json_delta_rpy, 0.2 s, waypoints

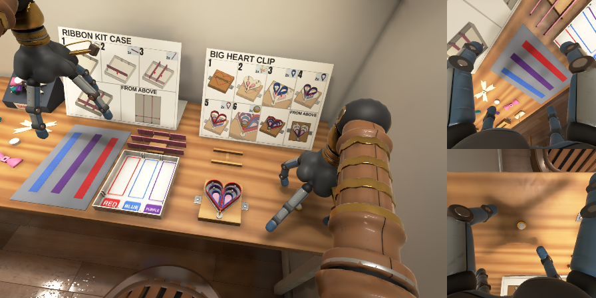R 407 -359 55, 0 1 -100, 65 76 1, 123, tips 0 -77 179, 146 0 157, 0 66 179, -146 0 158. L 479 340 159, 0 0 -100, 0 -100 0, 195, tips 0 110 179, 110 0 179, 0 -110 179, -110 0 179. Camera 67 -150 569, 67 7 -74, 19 -98 8

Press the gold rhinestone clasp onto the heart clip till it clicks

{"right": {"position": {"x": 0.0, "y": 0.0, "z": -14.0}, "rotation": {"roll": -0.5, "pitch": -0.2, "yaw": 0.3}, "grip": 0.54, "thumb": {"thumb_x": 0.0, "thumb_y": 8.6, "thumb_z": 0.0}, "index": {"index_x": -0.6, "index_y": 0.0, "index_z": 0.1}, "middle": {"middle_x": 0.0, "middle_y": -12.0, "middle_z": 0.0}, "ring": {"ring_x": 0.8, "ring_y": 0.0, "ring_z": 0.4}}, "left": {"position": {"x": -0.4, "y": 0.8, "z": 0.0}}}
